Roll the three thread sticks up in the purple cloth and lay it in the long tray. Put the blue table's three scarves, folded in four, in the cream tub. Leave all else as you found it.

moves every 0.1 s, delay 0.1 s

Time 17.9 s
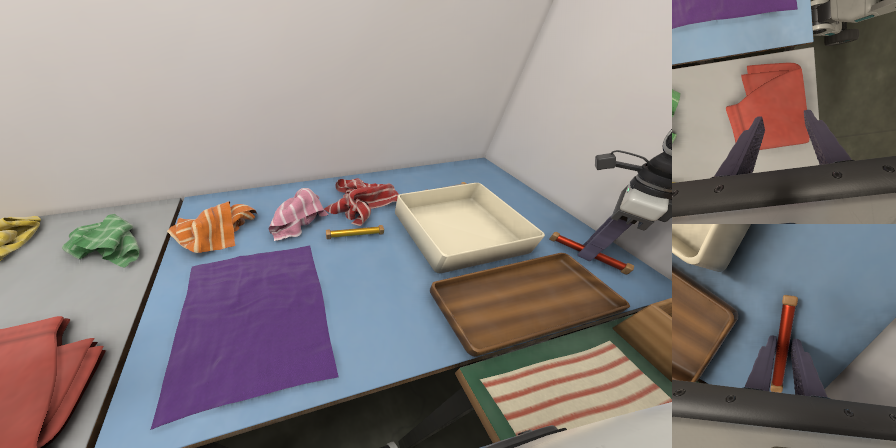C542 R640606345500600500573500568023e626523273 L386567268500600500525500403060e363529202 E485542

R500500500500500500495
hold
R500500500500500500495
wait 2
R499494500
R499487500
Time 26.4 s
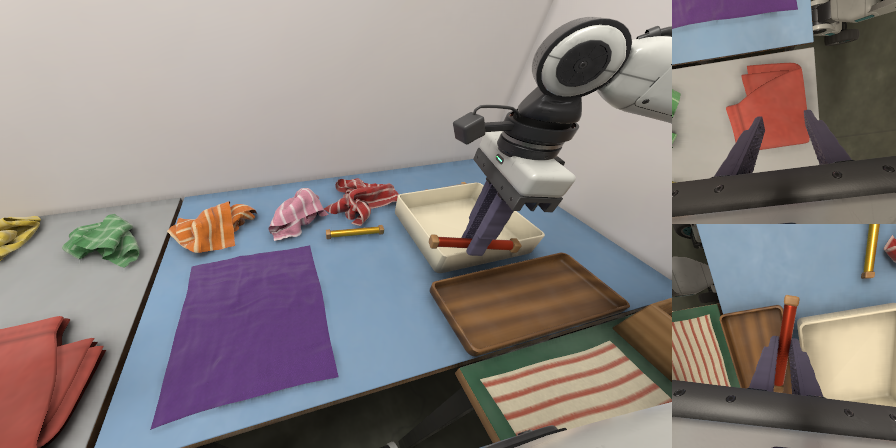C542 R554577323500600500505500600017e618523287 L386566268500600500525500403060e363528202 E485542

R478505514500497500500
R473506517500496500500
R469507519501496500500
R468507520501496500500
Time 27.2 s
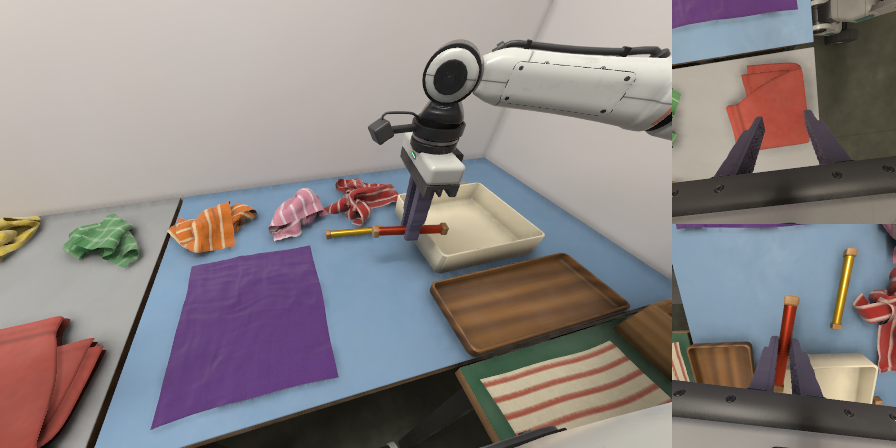C542 R528583339500600499492501600017e593518307 L386566268500600500525500403060e363528202 E485542

R471512518501496501500e471501515
R475518516501497501500
R479523514
R482525511
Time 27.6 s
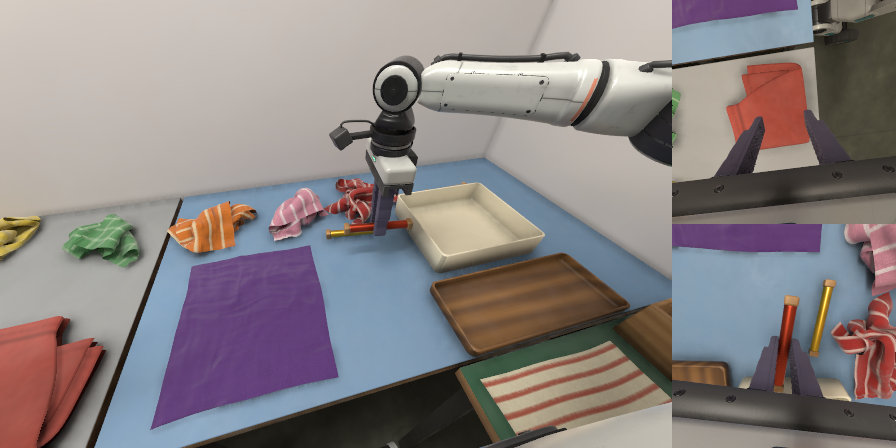C542 R517588346500600500487500599017e584519312 L386566268500600500525500403060e363528202 E485542

R486523509
R490518507
R493513505
R496506502
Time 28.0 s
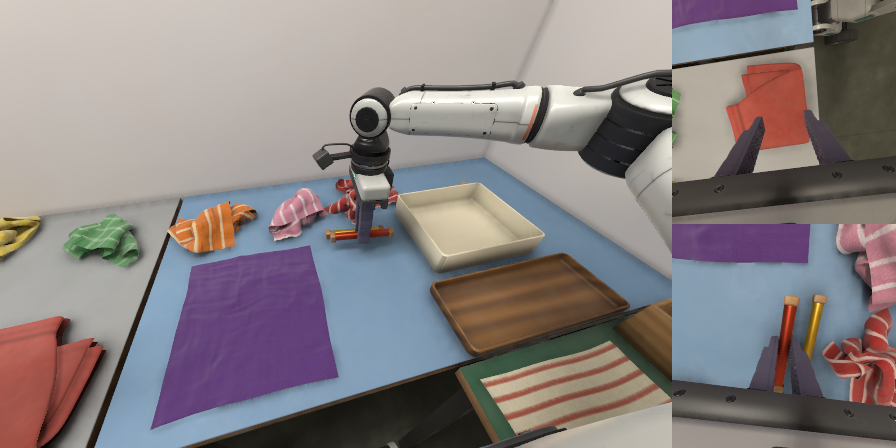C542 R510599350500600500487500599017e576524316 L386566268500600500525500403060e363528202 E485542

hold
hold
hold
R500502501
R500504501
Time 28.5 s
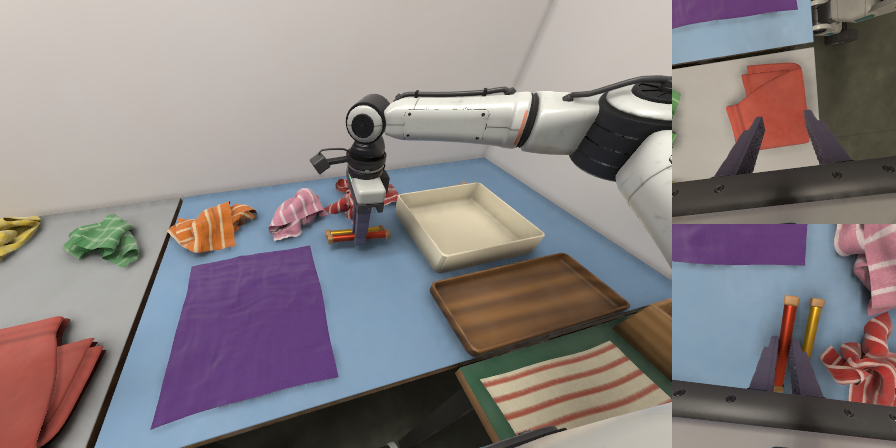C542 R509600350500600500487500599017e576524316 L386566268500600500525500403060e363528202 E485542

R500506501
R500507501
R500508502
R500508502
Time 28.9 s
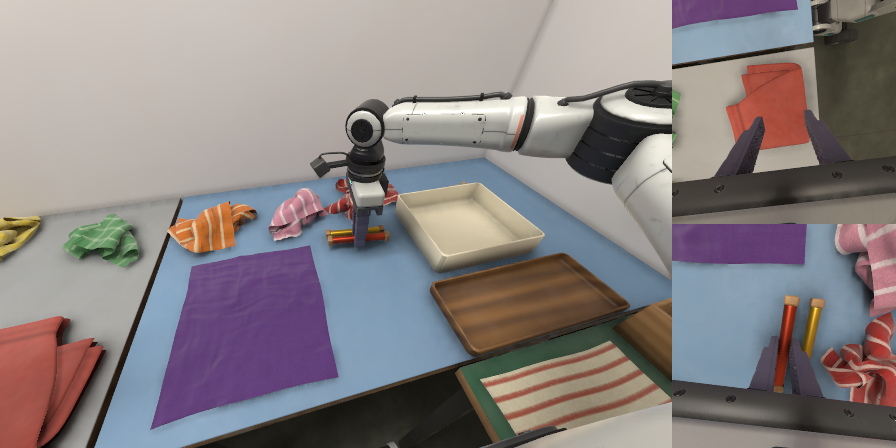C542 R509603351500600500487500599017e575526316 L386566268500600500525500403060e363528202 E485542

R500507501
R500504501
R500502500
hold
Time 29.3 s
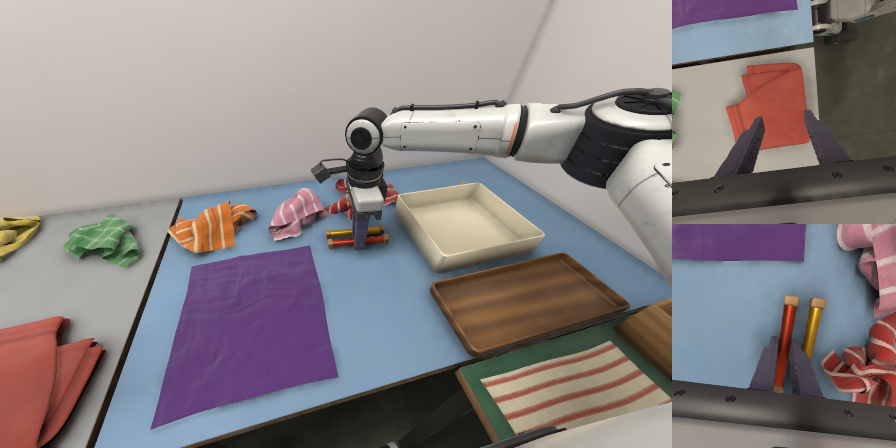C542 R509605352500600500487500599017e575527317 L386566268500600500525500403060e363528202 E485542

R500500500
hold
R500500500500500500510
R500500500500500500507
hold
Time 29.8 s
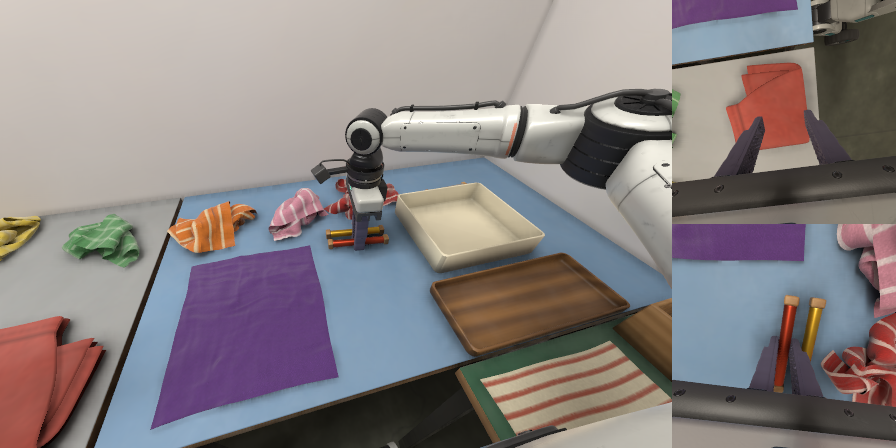C542 R509606352500600500487500599021e575527317 L386566268500600500525500403060e363528202 E485542

hold
hold
hold
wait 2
R500496500
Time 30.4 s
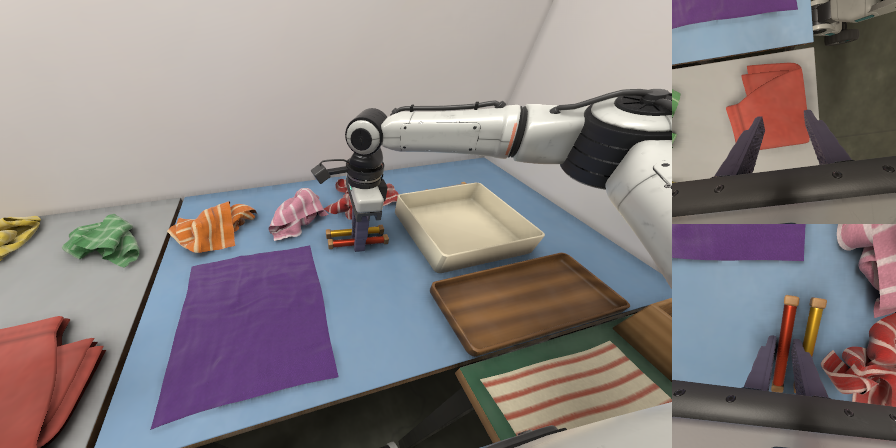C542 R509606352500600500487500599024e575527317 L386566268500600500525500403060e363528202 E485542

R500492499e498493500
R499491499
R499491500500499500500
R500491500
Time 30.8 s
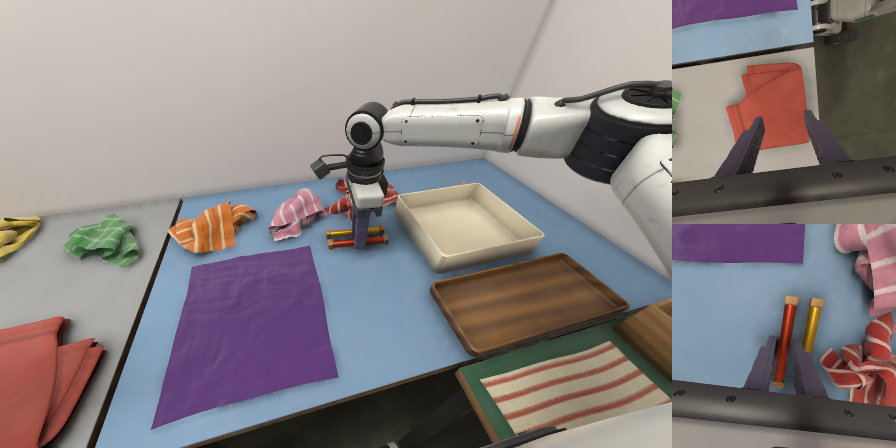C542 R509602351500600500487500599024e575525316 L386567268500600500525500403060e363528202 E485542

R500491500
R500495500
hold
hold
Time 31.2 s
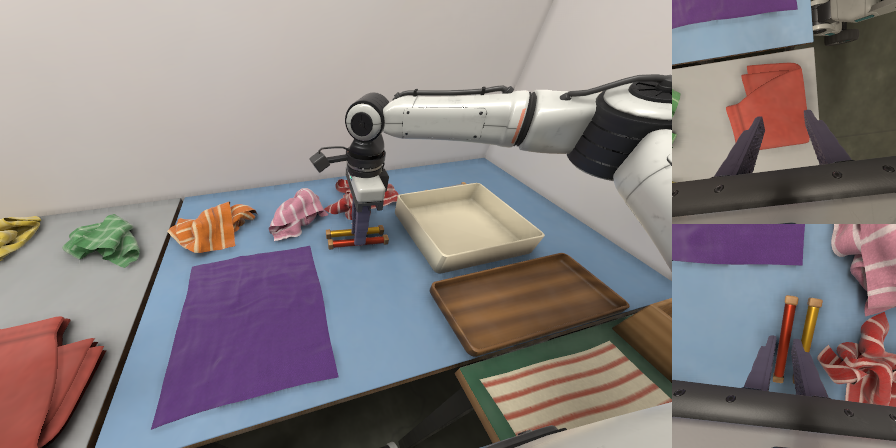C542 R509600351500600500486500599024e575524316 L386567268500600500525500403060e363528202 E485542

R499499503500500500539
R499499506
R499499507500501500500
R499500507
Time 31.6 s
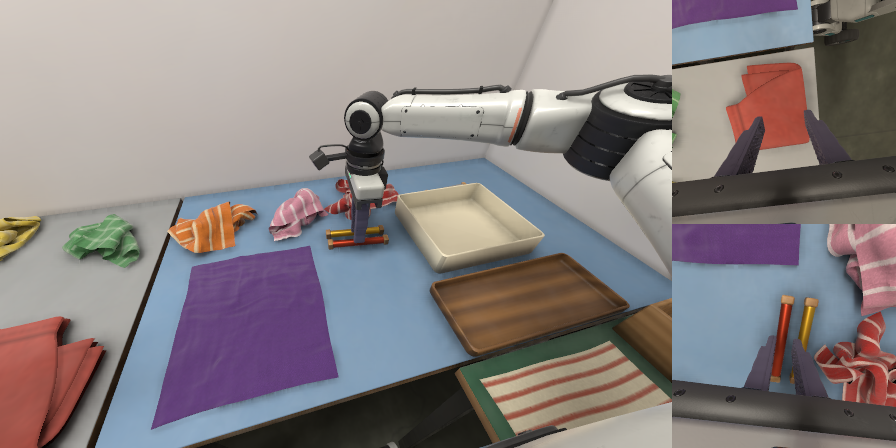C542 R509599353500600500486500599024e574524316 L386567268500600500525500403060e363528202 E485542

R500502507
R500503506
hold
hold
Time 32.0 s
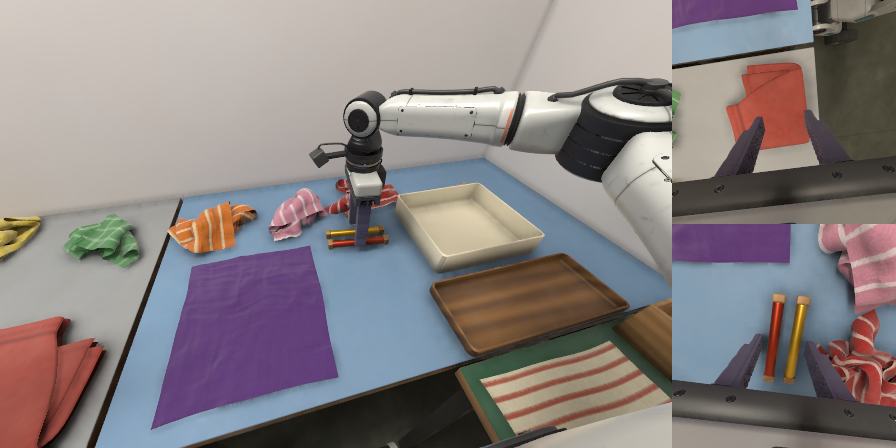C542 R509600356500600500487500599063e572525317 L386567268500600500525500403060e363528202 E485542

hold
R500502500
R500504500
R500507500
R500508500
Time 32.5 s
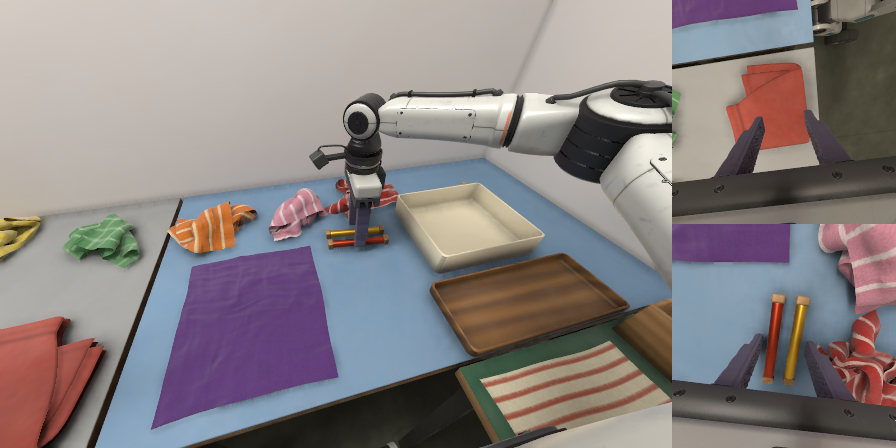C542 R509602356500600500487500599063e572526317 L386567268500600500525500403060e363528202 E485542

R500509500
R500508500
R500507500
R500505500
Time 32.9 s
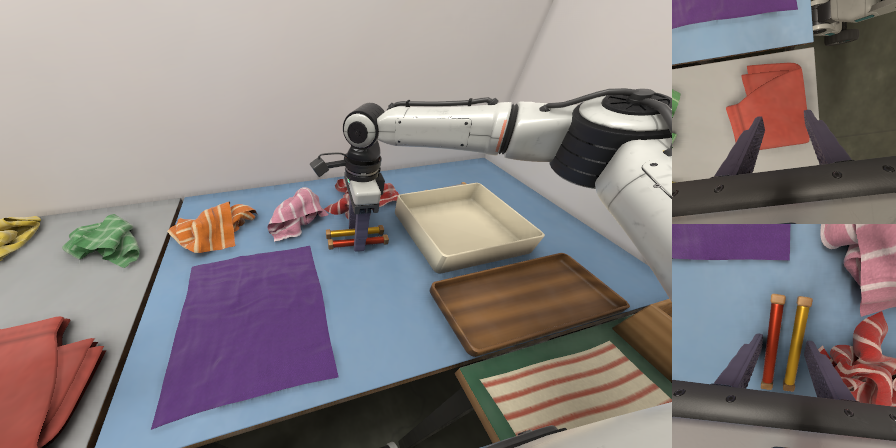C542 R509605356500600500487500599063e572528317 L386567268500600500525500403060e363528202 E485542

hold
hold
hold
R500501500500500500495
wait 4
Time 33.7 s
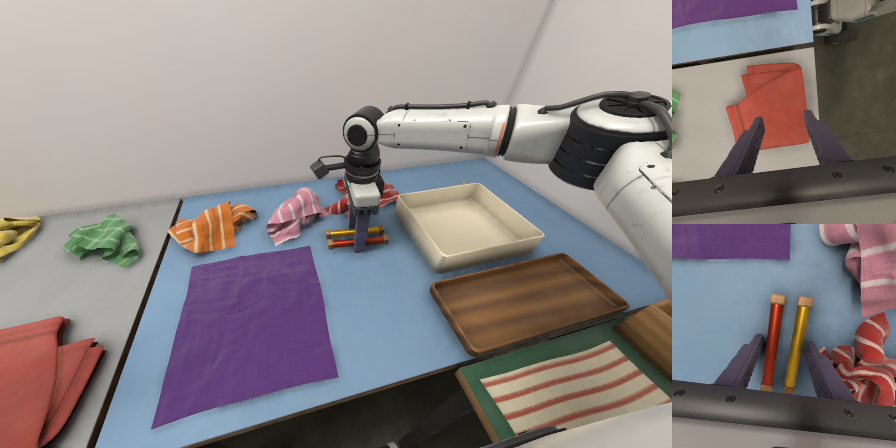C542 R509606356500600500487500599059e572528317 L386567268500600500525500403060e363528202 E485542

R500501500500500500495
hold
R500501500500500500495
hold
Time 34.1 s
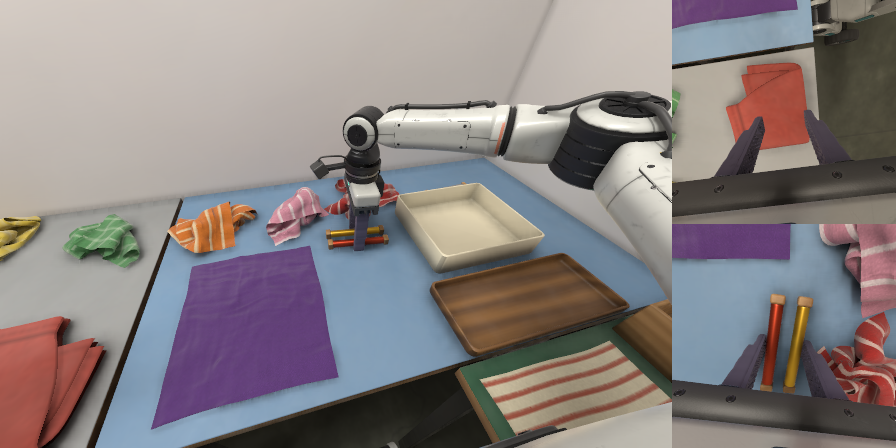C542 R509606356500600500487500599053e572528317 L386567268500600500525500403060e363528202 E485542

R500501500500500500495
hold
R500501500500500500495
hold
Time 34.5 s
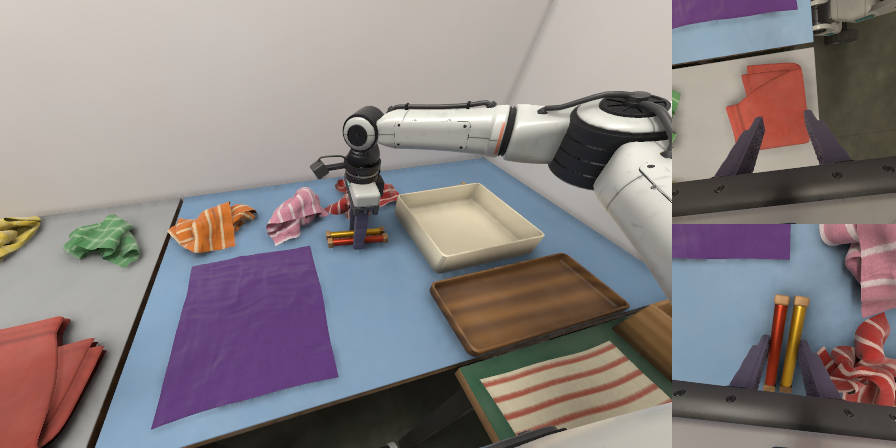C542 R509606356500600500487500599043e572528317 L386567268500600500525500403060e363528202 E485542

R500501500500500500495
hold
hold
R500501500500500500495
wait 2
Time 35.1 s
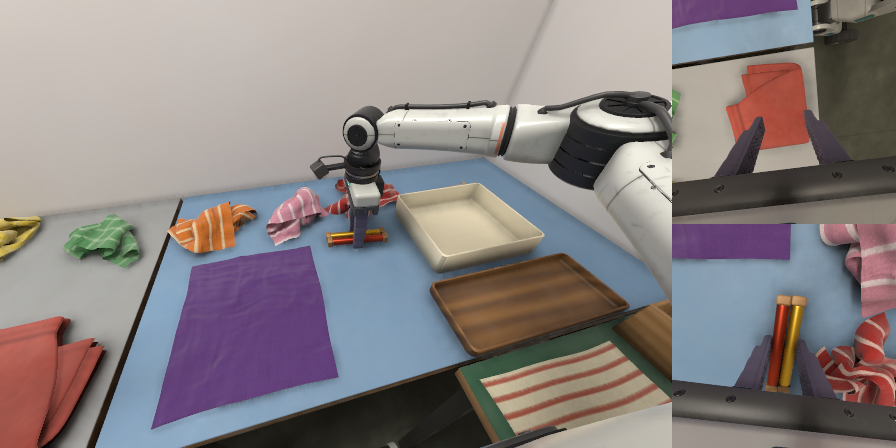C542 R509606356500600500487500599036e572528317 L386567268500600500525500403060e363528202 E485542

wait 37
R499494499
R498487497e499491499
R497480494500499500500e500487498
R493478490
R486482483500499500500
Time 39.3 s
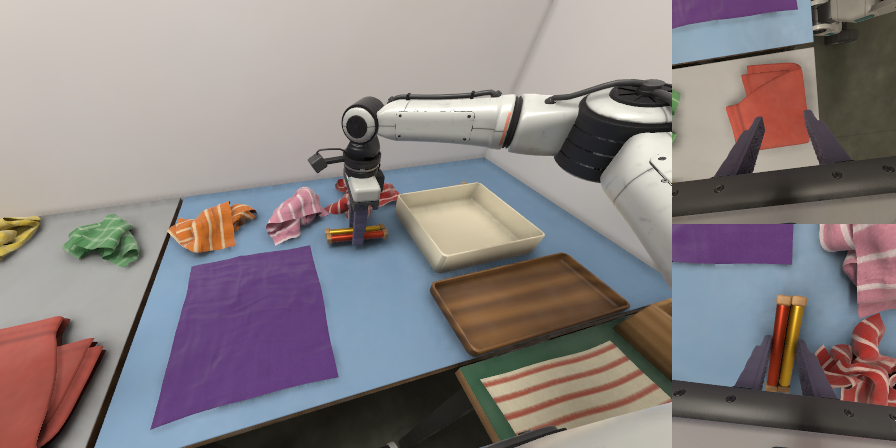C542 R508601354500600500486500599036e572525317 L386567268500600500525500403060e363528202 E485542

R478489476500498500500
R474494471
R472497469499498500500
R471499469499497500500e481493501
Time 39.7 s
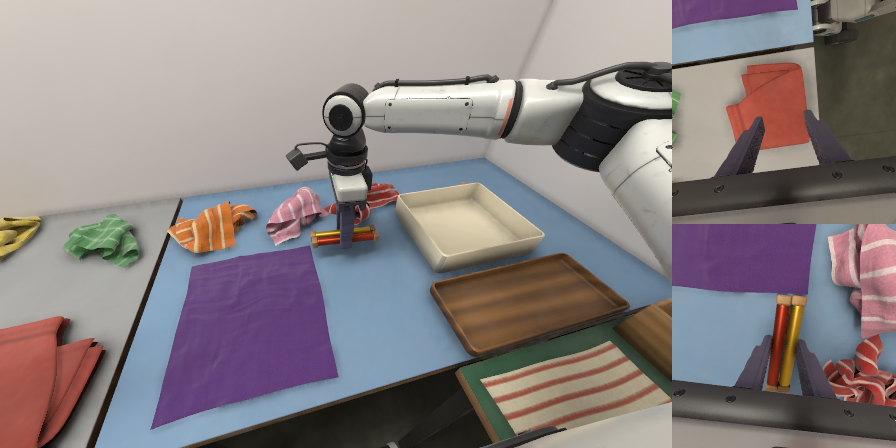C542 R499595344500600501484500599036e569521317 L386567268500600500525500403060e363528202 E485542

R471500469
R471499469500498500500
R470499469500497501500
R471499469
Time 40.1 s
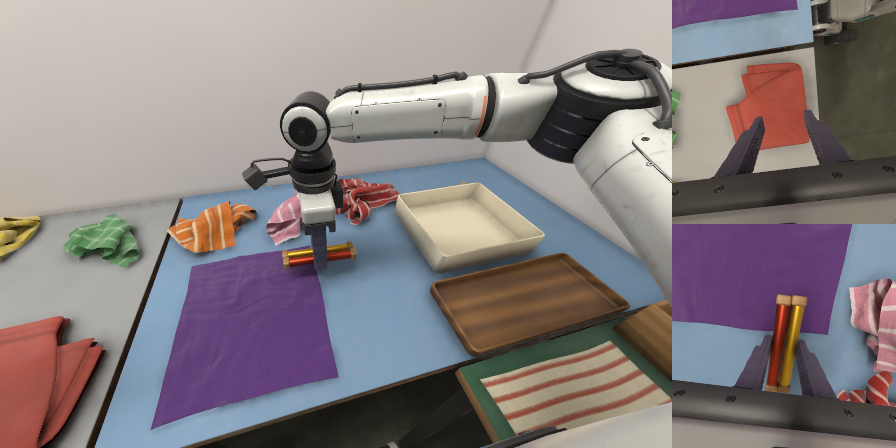C542 R485595328501600500480500598036e557519317 L386567268500600500525500403060e363528202 E485542

R471499468499498500500
R471499469499497500500e472495497
R471500469
R473503470500498500500
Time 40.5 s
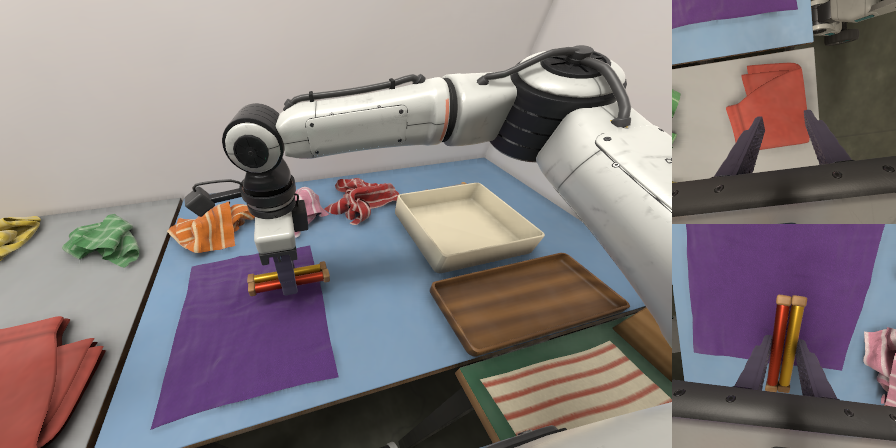C542 R473595316500600500477500597036e547518317 L386567268500600500525500403060e363528202 E485542

R474508472
R478513477
R483517482500500501500
R490516489
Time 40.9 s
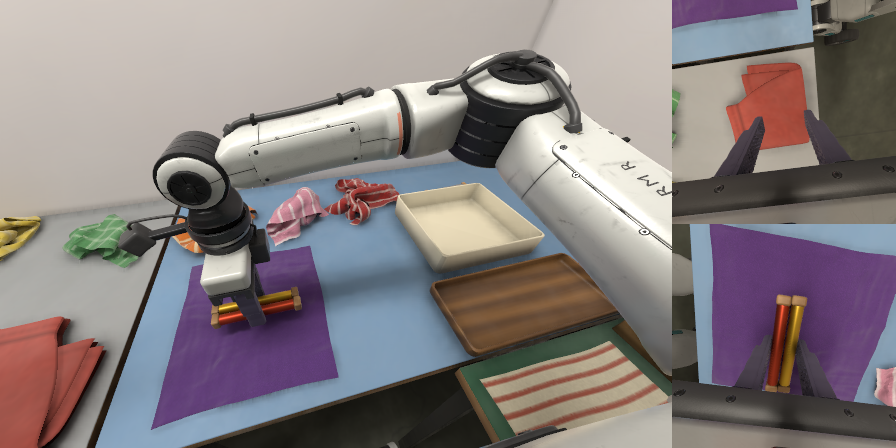C542 R462598304501600500475500597036e535520314 L386567268500600500525500403060e363528202 E485542

R495513495e495504499
R498507498e497500499
hold
R500500500
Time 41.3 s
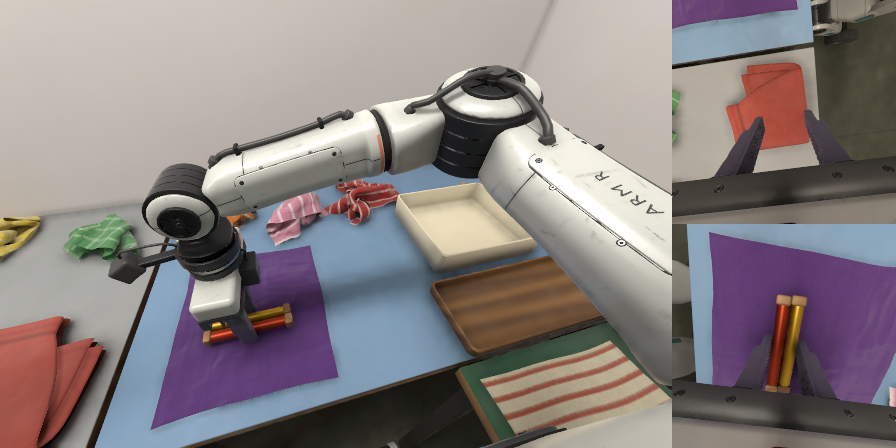C542 R459604300500600500475500597036e531522314 L386567268500600500525500403060e363528202 E485542

hold
hold
hold
R500501500
R500502500
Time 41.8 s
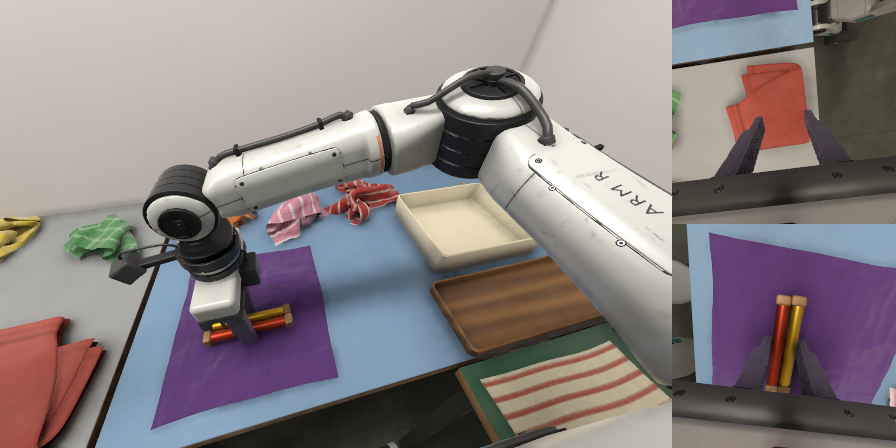C542 R459604301500600500475500597036e531522314 L386567268500600500525500403060e363528202 E485542

R500503500
R500503500
hold
hold
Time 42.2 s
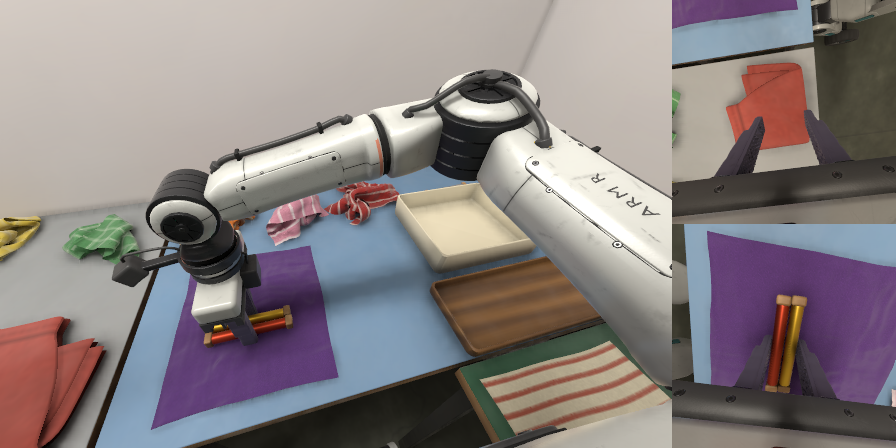C542 R459605300500600500475500597036e531522314 L386567268500600500525500403060e363528202 E485542

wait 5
R500500500
hold
hold
hold
R500500500500500500510
R500500500500500500508
hold
hold
hold
hold
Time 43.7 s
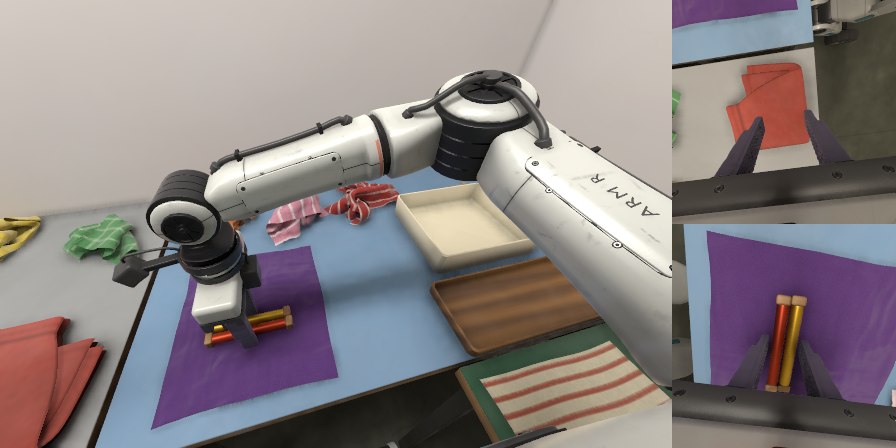C542 R459605301500600500475500597044e531523314 L386567268500600500525500403060e363528202 E485542

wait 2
R500493500
R501486500
R502479502
R506475505
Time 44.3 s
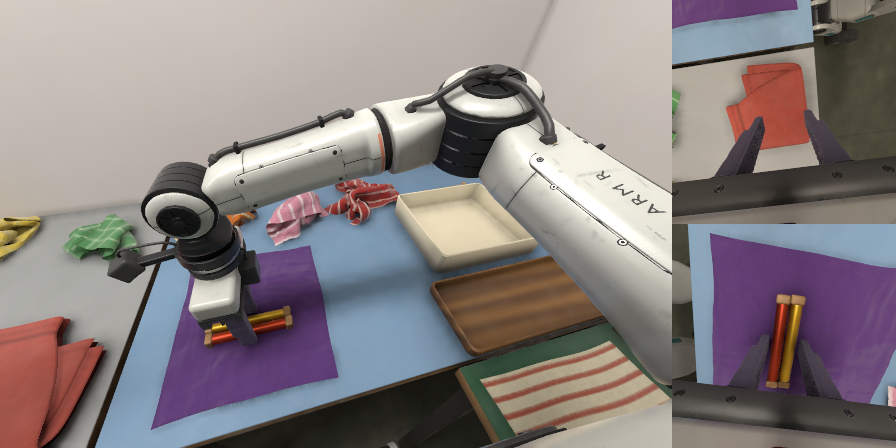C542 R459602301500600500475500597044e532521314 L386567268500600500525500403060e363528202 E485542

R515478512501499498500
R524483519502499497500
R529487524502499497500e525490503
R532489527501499497500e526490502
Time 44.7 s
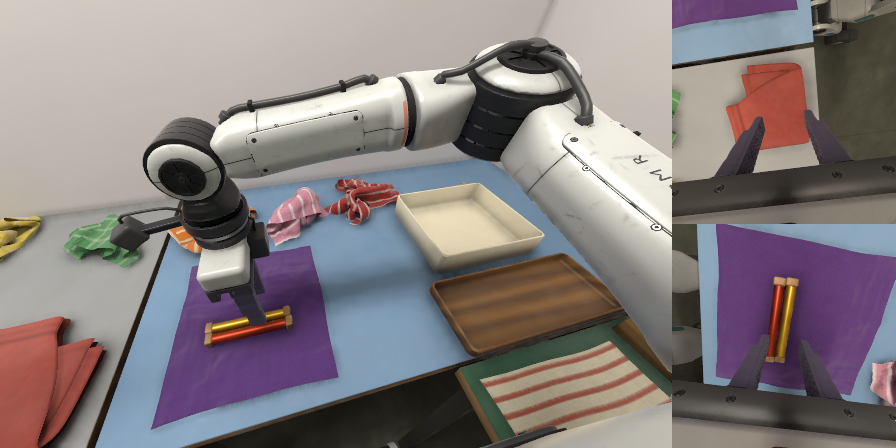C542 R467592307502600502474499597044e541515315 L386567268500600500525500403060e363528202 E485542

R534491528502500497500
R534491528502500497500
R534491528502499496500
R533491528502499496500
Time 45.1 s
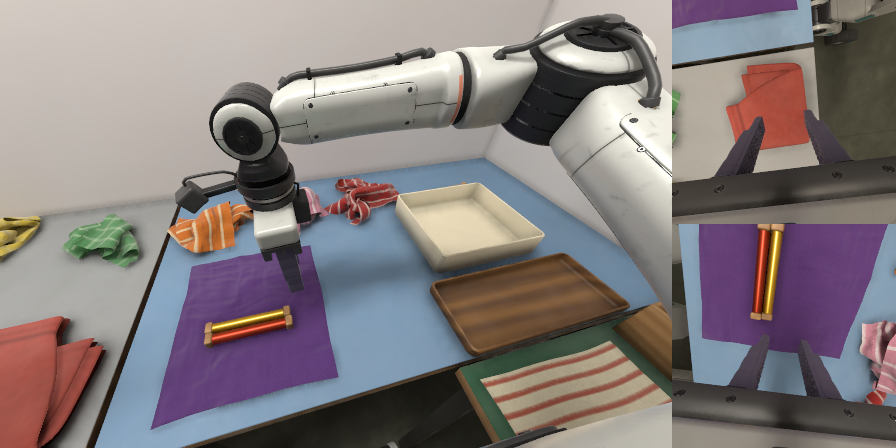C542 R482588320507600505473497596044e554513316 L386567268500600500525500403060e363528202 E485542

R533491527502499496500
R534491527502499496500e522494497
R534491528502500497500e522494496
R533490528502500497500e521496496
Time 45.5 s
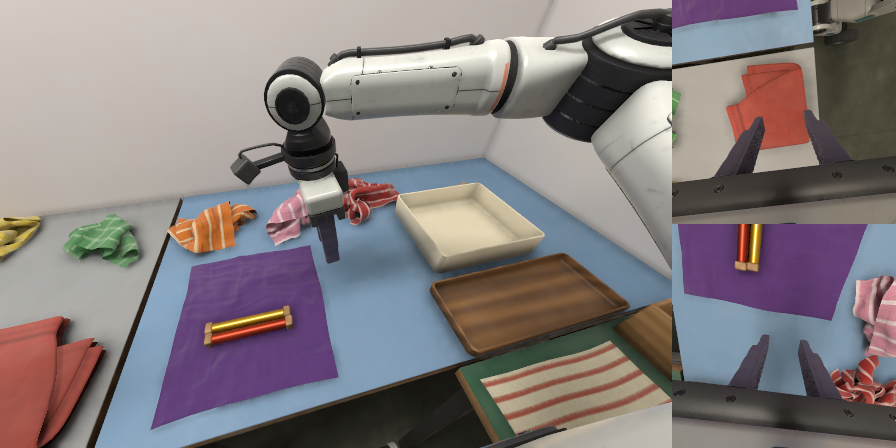C542 R497584332512599507472496596044e564511315 L386567268500600500525500403060e363528202 E485542

R533490528502499496500
R533491528503499496500
R534492528503499496500
R533494529502499496500
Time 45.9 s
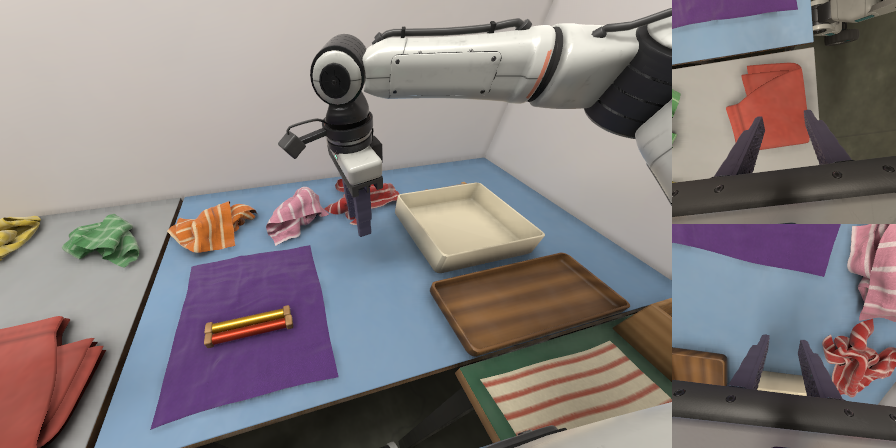C542 R512579345517598511471494595044e573511313 L386566268500600500525500403060e363528202 E485542

R532497530502500496500e512500497
R532499531503500496500e510500497
R532500531503499496500e509502498
R532501531502499496500e507503499
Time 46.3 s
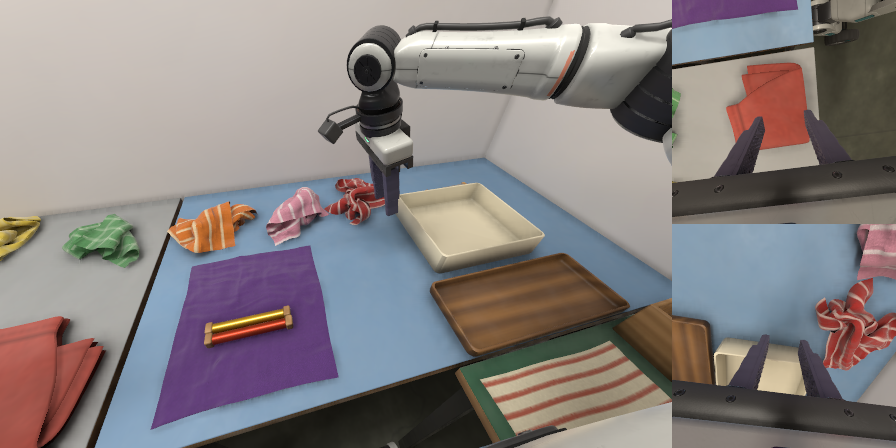C542 R525578357521597514470493595044e577512312 L386567268500600500525500403060e363528202 E485542

R531501531502499496500
R531501531503499496500
R532501532503499496500
R532501532503499496500
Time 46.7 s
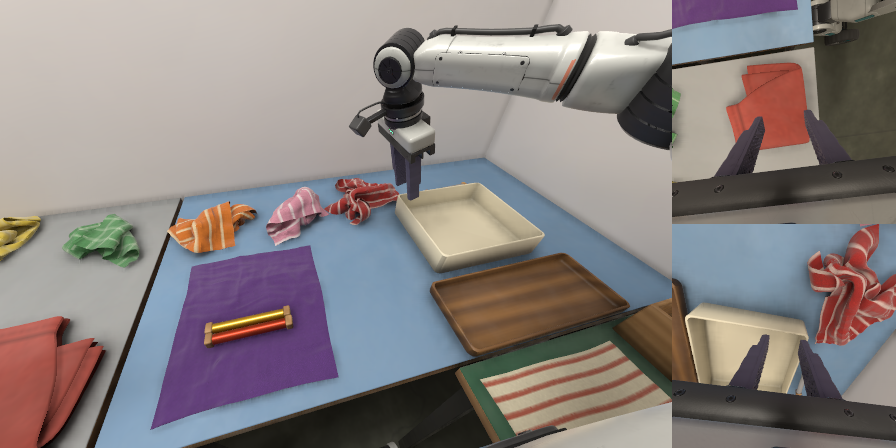C542 R541578373527595517468492594044e580514312 L386567268500600500525500403060e363528202 E485542

R531501531503500496500
R531500531503500496500e496502502
R531500532503499495500e494502502
R531501532503499495500e493505503
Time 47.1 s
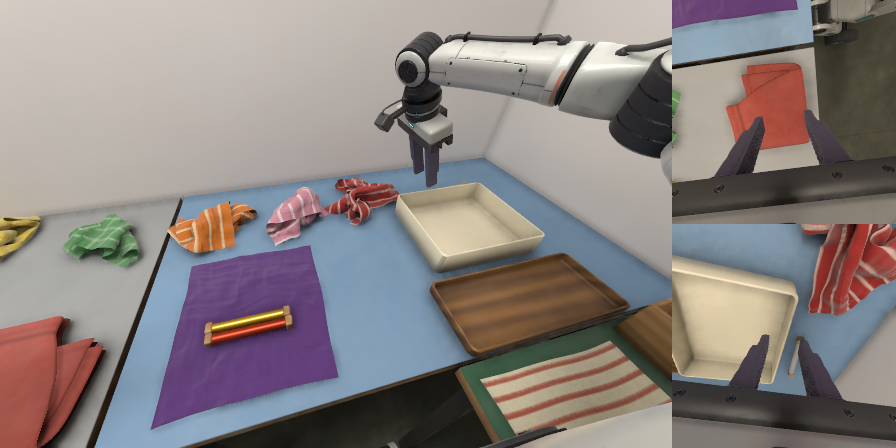C542 R553579385532593520467491594044e579516313 L386567268500600500525500403060e363528202 E485542

R529506530502499497500
R527510529502499498500
R522515525
R516518520501500499500
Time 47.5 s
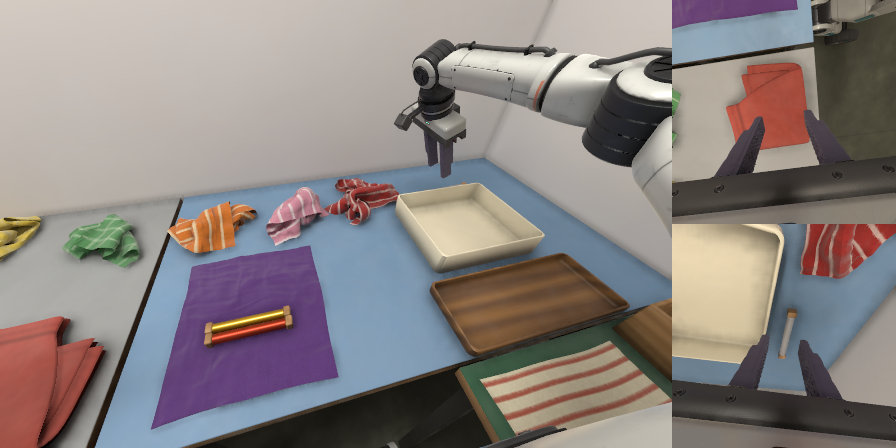C542 R568582400537590523465490593044e573522316 L386567268500600500525500403060e363528202 E485542

R511516515501500499500
R507512510
R503506505
hold
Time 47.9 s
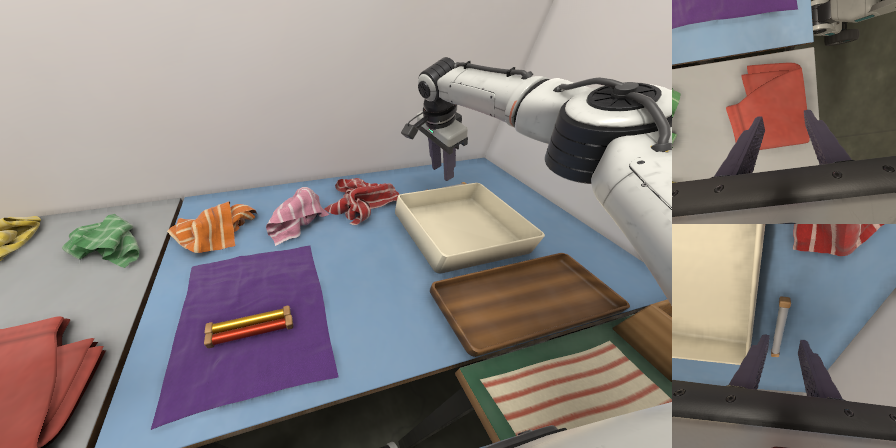C542 R572588405537590523465490593044e569527318 L386567268500600500525500403060e363528202 E485542

hold
hold
R501502500500500500495
R501506500
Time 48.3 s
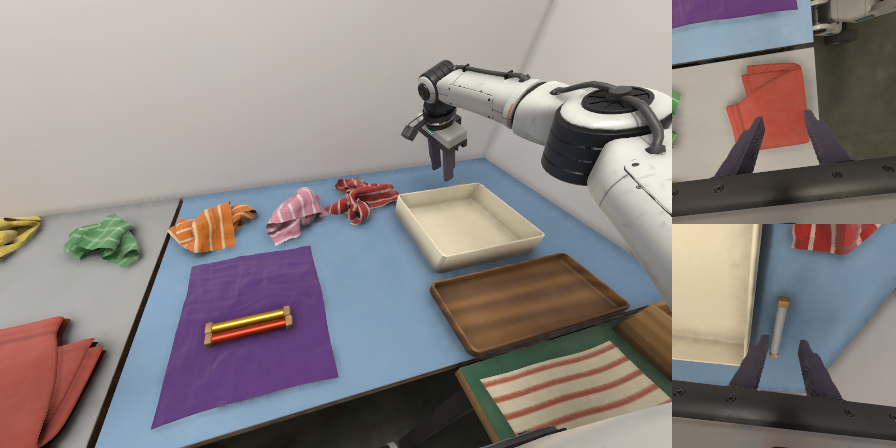C542 R572589406537590524465490593044e569527318 L386567268500600500525500403060e363528202 E485542

R501510500
R501512500
R502514499
R502516499500500500495
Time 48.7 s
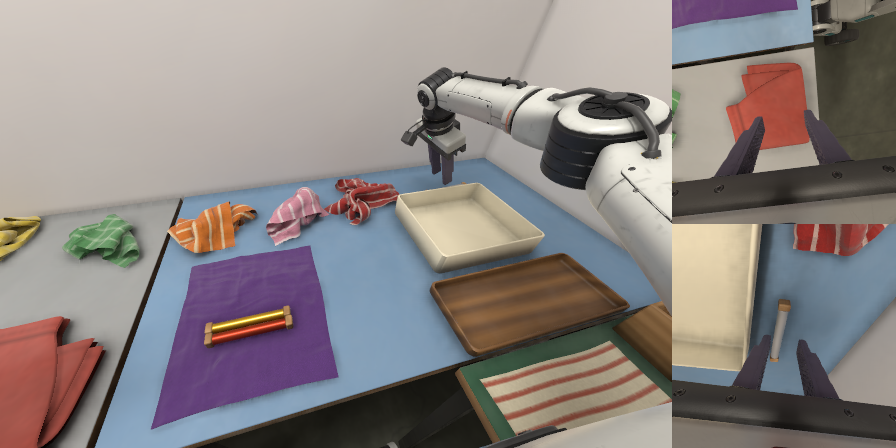C542 R573593406537590524465490593039e570529318 L386567268500600500525500403060e363528202 E485542

R501517500
R500517500500500500497
R500515499
R501513499
